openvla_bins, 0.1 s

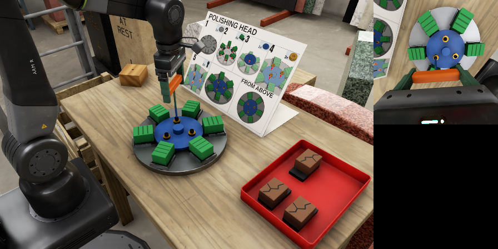R -38 -105 862, 7 78 63, -35 60 -71, 95. Base. Camera 631, -6 -77 -64

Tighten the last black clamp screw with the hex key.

128 129 129 127 116 117 198 128 128 128
